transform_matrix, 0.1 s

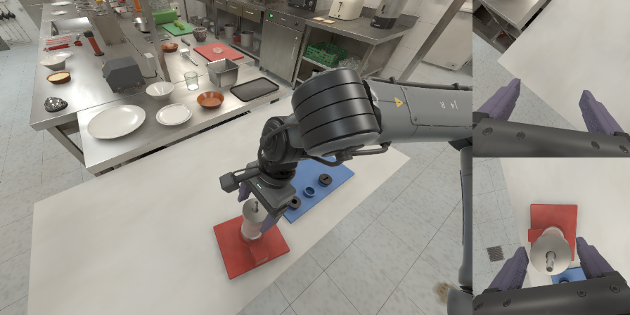R 371 -146 222, -3 22 -98, 99 15 1, 76. L 488 413 318, 44 -32 -84, -77 -62 -17, 94. Base. Camera 230 -33 616, 59 -28 -76, -43 -91 0
right matrix: -0.143 0.989 -0.026 0.371 0.965 0.145 0.218 -0.146 0.219 0.006 -0.976 0.222; gripper: 0.076
left matrix: 0.467 -0.768 0.438 0.488 -0.717 -0.619 -0.319 0.413 0.516 -0.165 -0.840 0.318; gripper: 0.094
base: 0.000 0.000 0.000

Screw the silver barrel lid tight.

right matrix: -0.274 0.962 -0.009 0.371 0.961 0.274 0.046 -0.148 0.047 0.004 -0.999 0.221
left matrix: 0.467 -0.768 0.439 0.487 -0.717 -0.619 -0.320 0.413 0.517 -0.165 -0.840 0.318
